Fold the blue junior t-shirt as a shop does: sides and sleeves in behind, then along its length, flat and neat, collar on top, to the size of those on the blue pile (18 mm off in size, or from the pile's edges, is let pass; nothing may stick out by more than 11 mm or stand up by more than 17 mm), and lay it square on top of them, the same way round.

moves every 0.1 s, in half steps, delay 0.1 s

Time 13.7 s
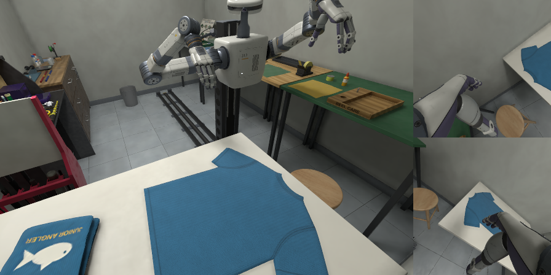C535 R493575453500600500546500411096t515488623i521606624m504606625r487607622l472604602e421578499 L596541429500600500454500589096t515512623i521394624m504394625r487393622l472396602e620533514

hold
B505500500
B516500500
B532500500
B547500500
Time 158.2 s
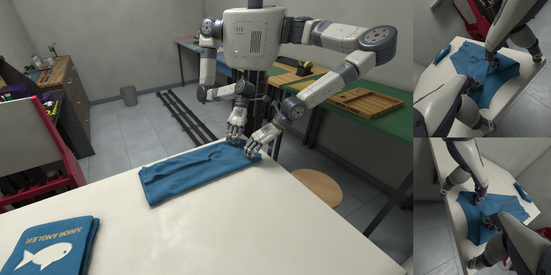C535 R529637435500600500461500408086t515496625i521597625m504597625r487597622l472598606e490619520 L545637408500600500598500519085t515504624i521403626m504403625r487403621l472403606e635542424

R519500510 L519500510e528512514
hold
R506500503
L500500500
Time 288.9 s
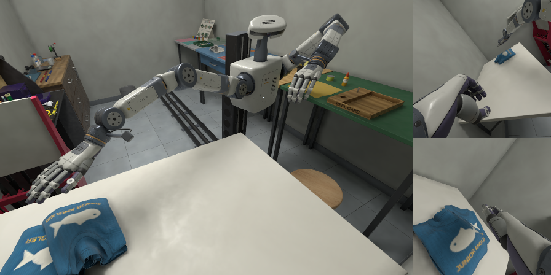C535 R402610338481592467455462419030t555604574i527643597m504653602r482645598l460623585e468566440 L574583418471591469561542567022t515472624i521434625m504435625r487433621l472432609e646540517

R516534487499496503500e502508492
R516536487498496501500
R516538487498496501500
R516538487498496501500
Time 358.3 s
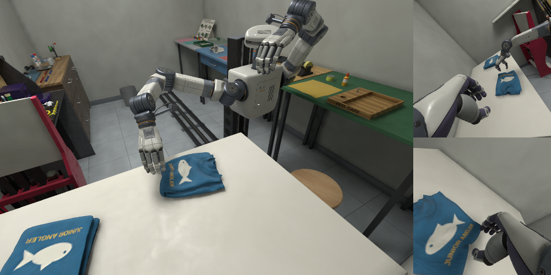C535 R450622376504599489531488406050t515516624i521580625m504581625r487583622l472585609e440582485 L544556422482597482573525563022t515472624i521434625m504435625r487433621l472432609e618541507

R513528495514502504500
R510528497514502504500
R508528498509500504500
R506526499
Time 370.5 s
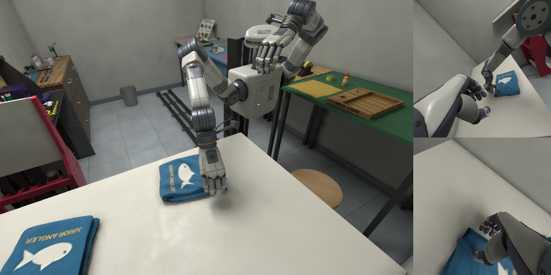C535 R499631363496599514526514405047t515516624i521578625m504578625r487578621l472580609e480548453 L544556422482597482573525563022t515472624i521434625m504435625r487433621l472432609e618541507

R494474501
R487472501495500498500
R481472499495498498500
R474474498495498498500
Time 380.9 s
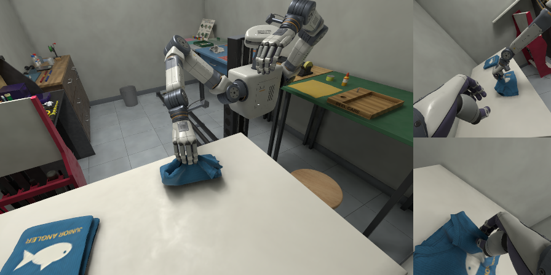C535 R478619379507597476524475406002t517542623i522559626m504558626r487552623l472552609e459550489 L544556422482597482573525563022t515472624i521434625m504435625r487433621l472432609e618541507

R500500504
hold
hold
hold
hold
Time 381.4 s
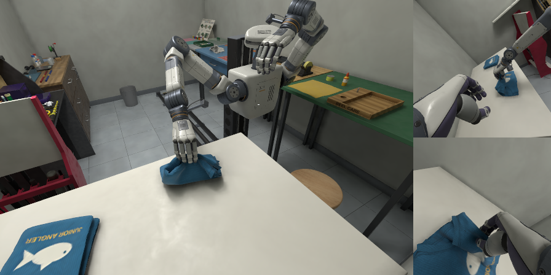C535 R478619380507596474524473407001t517542623i522559626m504558626r487552623l472552609e458551491 L544556422482597482573525563022t515472624i521434625m504435625r487433621l472432609e618541507

R498500505495500498500
R497500511490500499500
R494502517486500496500
R493504520486500496500
R494506522484500495500
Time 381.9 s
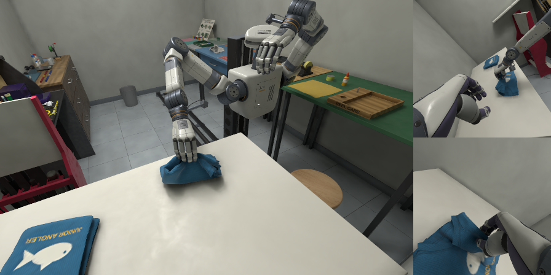C535 R477619382508595469524468408001t517542623i522559626m504558626r487552623l472552609e456553495 L544556422482597482573525563022t515472624i521434625m504435625r487433621l472432609e618541507

R495506524481500495500
R494508526479500496500
R492510527479500496500
R492512527478500494500
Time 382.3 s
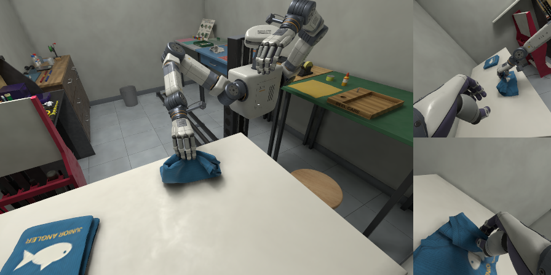C535 R476620385511590458523456413001t517542623i522559626m504558626r487552623l472552609e451560502 L544556422482597482573525563022t515472624i521434625m504435625r487433621l472432609e618541507

R493512524478500494500
R493514524478500494500
R493516524478500494500
R493518524478500494500
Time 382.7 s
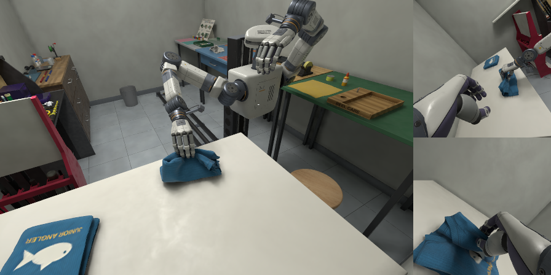C535 R475622390514583445521444420001t517542623i522559626m504558626r487552623l472552609e445573512 L544556422482597482573525563022t515472624i521434625m504435625r487433621l472432609e618541507

R495520524478500494500
R494520522478500494500
R496520521478500494500
R495516516482500496500
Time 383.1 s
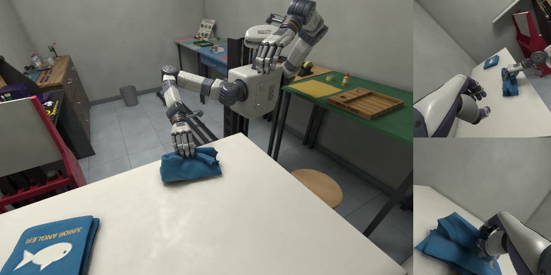C535 R474625394517573434518432429001t517542623i522559626m504558626r487552623l472552609e440592520 L544556422482597482573525563022t515472624i521434625m504435625r487433621l472432609e618541507

R497512511487500498500
R498506505
hold
hold
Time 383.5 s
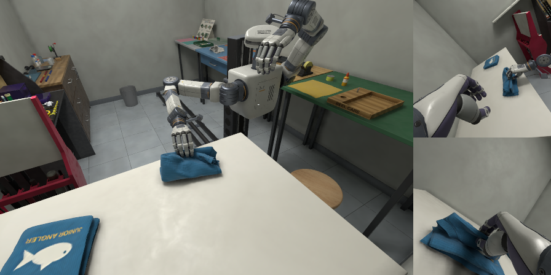C535 R474627396519566428517425436001t517542623i522559626m504558626r487552623l472552609e440607525 L544556422482597482573525563022t515472624i521434625m504435625r487433621l472432609e618541507

R500500500
R500500500499500498500
hold
hold
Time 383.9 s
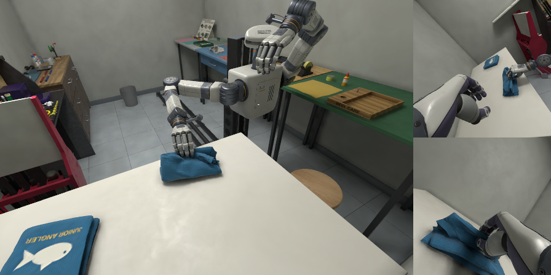C535 R474627396519566428517425436001t517542623i522559626m504558626r487552623l472552609e440607525 L544556422482597482573525563022t515472624i521434625m504435625r487433621l472432609e618541507

hold
hold
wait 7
R498506501501496502500e500500500 Le500500500
R497506504501490502500e498512501
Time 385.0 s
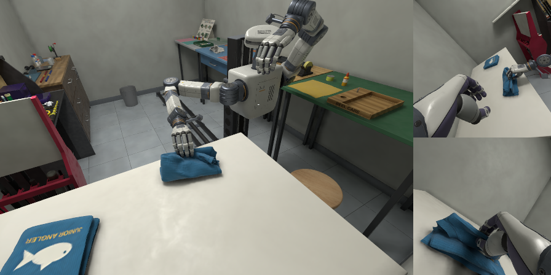C535 R474627396519566427516425436001t517542623i522559626m504558626r487552623l472552609e440608525 L544556422482597482573525563022t515472624i521434625m504435625r487433621l472432609e618541507

R496506505500486500500e498512501
R497502506497482499500e499478498 Le500500500
R495504507497482499500
R495504507497478499500
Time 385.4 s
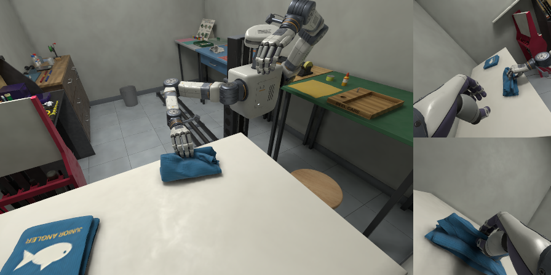C535 R473628397524566429521425437001t517542623i522559626m504558626r487552623l472552609e440609525 L544556422482597482573525563022t515472624i521434625m504435625r487433621l472432609e618541507

R493506508497478499500e498472492
R493510508499476498500
R493510508499476498500
R495510507500476500500
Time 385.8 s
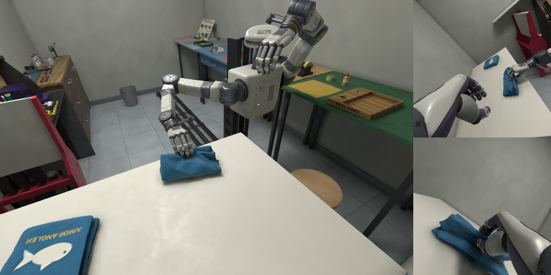C535 R473629398534565432529424442001t517542623i522559626m504558626r487552623l472552609e440603523 L544556422482597482573525563022t515472624i521434625m504435625r487433621l472432609e618541507

R495510507498478501500
R495508507498480501500
R497506506499484498500
R497506506500486500500
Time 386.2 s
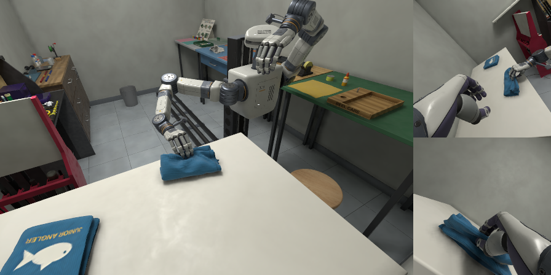C535 R472631400544565438538424448001t518542623i522559626m504558626r487552622l472552609e439601520 L544556422482597482573525563022t515472624i521434625m504435625r487433621l472432609e618541507

R497504504500490500500
hold
hold
hold
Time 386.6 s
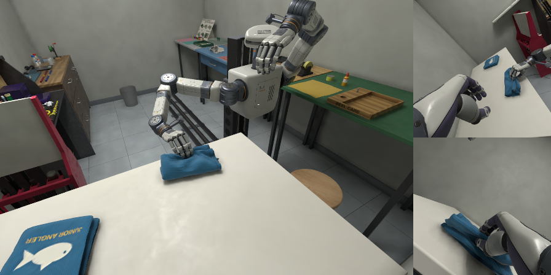C535 R471632401548564441541423450001t518542623i522559626m504558626r487551622l472552609e438600518 L544556422482597482573525563022t515472624i521434625m504435625r487433621l472432609e618541507

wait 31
R502498499501500502500t500519492i498483494l500501500
R503494496504500503500t499505498i499494498m500502499r499509502l497510502
R503492496t497479503i499517501m500516501r499524502l497526502
R503492496504502503500t497460502i500532499m500529500r499535500l500537499
R502492499504502503500t498457501i499533499m500532499r501534498l502531497
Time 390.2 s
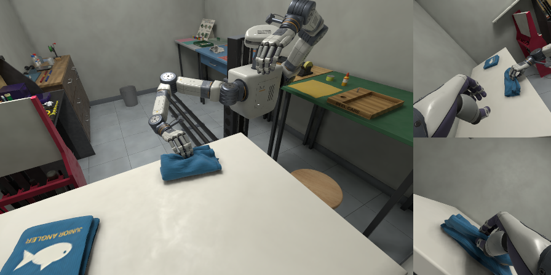C535 R472631401547566442542425449007t517540623i521561626m504562626r486560624l469562611e438599517 L544556422482597482573525563022t515472624i521434625m504435625r487433621l472432609e618541507

R499492503505502504500t500473499i500521498l502516497
R498492505505500504500t500490499i500507499m500510499l502508497
R498494505505500504500l501504498
R498494505506500503500
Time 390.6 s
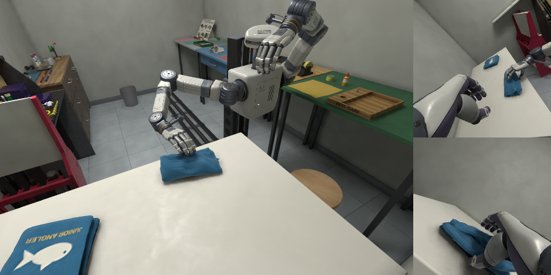C535 R472630401545569443543427447079t515500625i521594625m504593625r487593622l471592608e439595518 L544556422482597482573525563022t515472624i521434625m504435625r487433621l472432609e618541507

R498496505508502507500
R500496504509502509500
R500498504512500509500l501499501
R499496503512500509500
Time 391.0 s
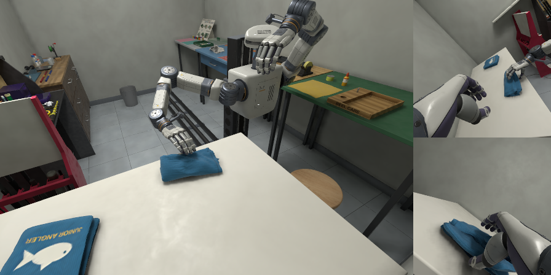C535 R472629402542573446545432443079t515500625i521594625m504594626r487594622l472595607e440590518 L544556422482597482573525563022t515472624i521434625m504435625r487433621l472432609e618541507

R499498503512500509500
R500498504512502509500l500501500
R500500504512502509500
R499498503510502510500
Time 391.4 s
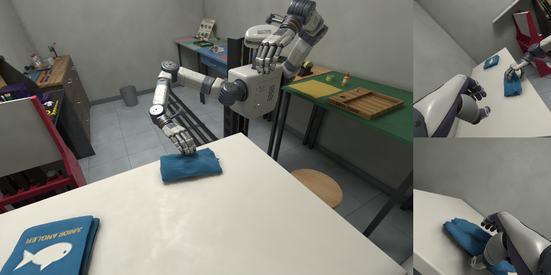C535 R471629403538579452549439438079t515500625i521594625m504594626r487594622l473594607e442582516 L544556422482597482573525563022t515472624i521434625m504435625r487433621l472432609e618541507

R499498503509500509500
R501498502509500509500
R502498499510500506500
R503498496510500506500
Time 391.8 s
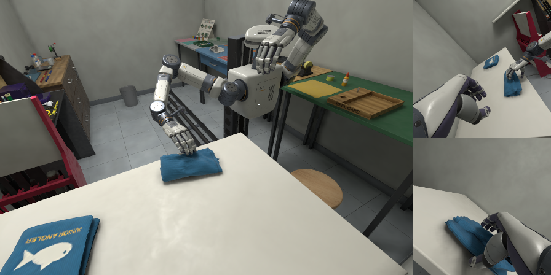C535 R471629404532585458553448433079t515500625i521594625m504594626r487594622l473594607e445573514 L544556422482597482573525563022t515472624i521434625m504435625r487433621l472432609e618541507

R504498495508500507500
R504498495508502507500
R504498495508502507500
R504500495508502507500
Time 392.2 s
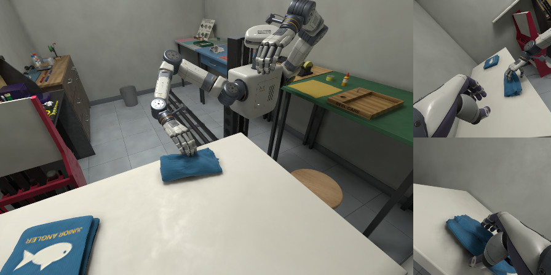C535 R472628403529588463554453430079t515500625i521594625m504594626r487594622l473594607e447569512 L544556422482597482573525563022t515472624i521434625m504435625r487433621l472432609e618541507

R504500495509500509500
R503502496509500509500
R502500499508500507500
hold
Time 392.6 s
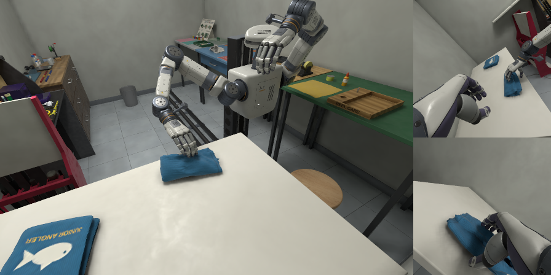C535 R472628402524592468556460427079t515500625i521594625m504594626r487594622l473594607e450563508 L544556422482597482573525563022t515472624i521434625m504435625r487433621l472432609e618541507

R498500501503500501500
hold
hold
hold
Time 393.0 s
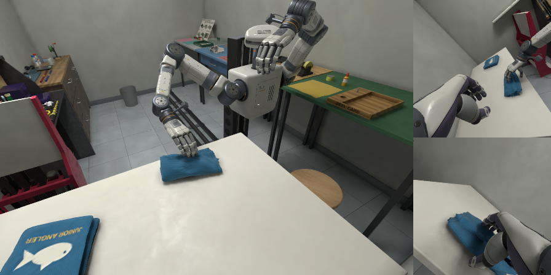C535 R472629403522593470556463426079t515500625i521594625m504594626r487594622l473594607e451561507 L544556422482597482573525563022t515472624i521434625m504435625r487433621l472432609e618541507

R499502498501500502500
R498502497505500504500
R497504495507500505500
R496504493508500507500
R496508493509500509500
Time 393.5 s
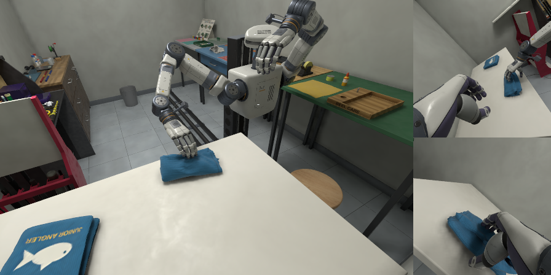C535 R472629402521594472557466425079t515500625i521594625m504594626r487594622l473594607e452559505 L544556422482597482573525563022t515472624i521434625m504435625r487433621l472432609e618541507

R497508495511500508500
R497510495512500509500
R497510495512500509500
R498512497512500509500
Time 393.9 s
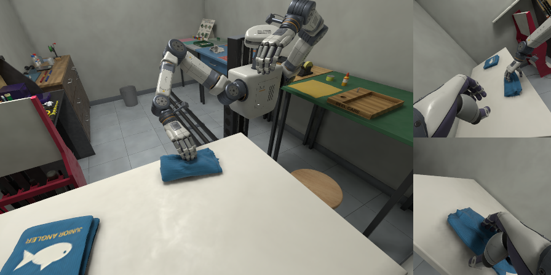C535 R471631401516596479559474423079t515500625i521594625m504594626r487594622l473594607e455555501 L544556422482597482573525563022t515472624i521434625m504435625r487433621l472432609e618541507

R500512496511500508500
R499512498511500508500
R500510496509500509500
R499510498509502509500
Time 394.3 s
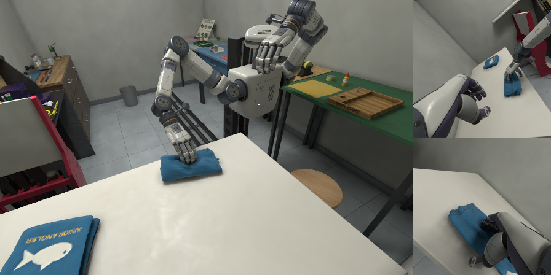C535 R470633401510598486560483422079t515500625i521594625m504594626r487594622l473594607e458551495 L544556422482597482573525563022t515472624i521434625m504435625r487433621l472432609e618541507

R501510497509502509500
R499510498508500507500
R499508498507500505500
R497508502506498503500i500499500
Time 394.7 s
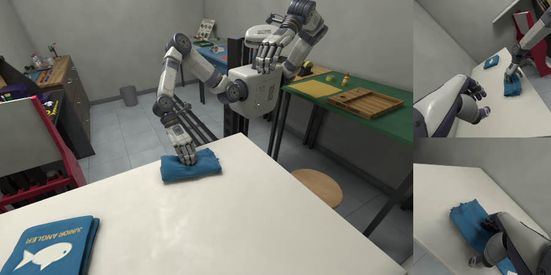C535 R470634401505600492560490421079t515500625i521594625m504594625r487594622l473594607e461548491 L544556422482597482573525563022t515472624i521434625m504435625r487433621l472432609e618541507

R493506508504498503500m499499500
R489506513501496502500r500499499
R487506518500494500500m499498500
R488506520502494499500m499497500
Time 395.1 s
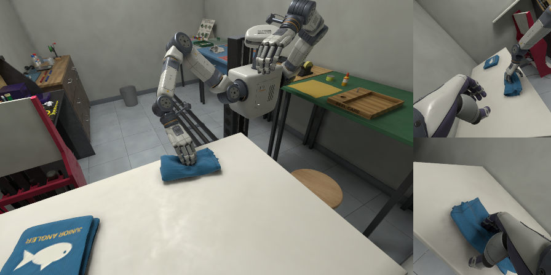C535 R469635402504600493561492421080t515500625i521594625m504595625r487595622l473594607e462548491 L544556422482597482573525563022t515472624i521434625m504435625r487433621l472432609e618541507

R487506521502492499500i500498500e488512516
R485506522502492499500m500496500
R483506523500492500500
R484506525502492499500r500500501
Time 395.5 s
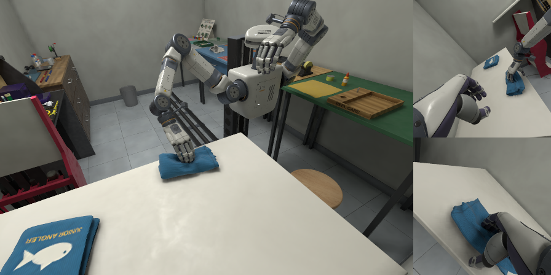C535 R467635405505600493565491424079t515500625i521594625m503595625r487594621l473594607e460550494 L544556422482597482573525563022t515472624i521434625m504435625r487433621l472432609e618541507

R484506525502492499500i501498501
R484506525502492499500
R482506526500492500500m500496501e488512520
R482506526501492502500e486518524
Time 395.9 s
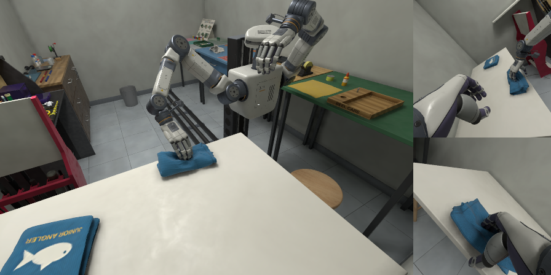C535 R464635410506600493568490428079t515500625i521594626m504594625r487594622l473594607e458551498 L544556422482597482573525563022t515472624i521434625m504435625r487433621l472432609e618541507

R481506524501492502500e482522526
R483506523502492499500e483522523
R485506522502492499500m500496500r501499500e484522520
R487506521502492499500e484522520
